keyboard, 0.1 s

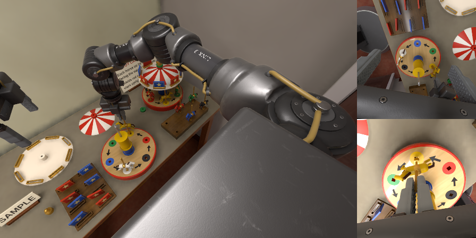R -258 583 449, 0 100 0, 99 0 12, 5. L -393 340 241, 0 100 0, -36 0 93, 110. Base. Camera 762, 0 80 60, 100 0 0

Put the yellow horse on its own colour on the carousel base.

R> f1 x5
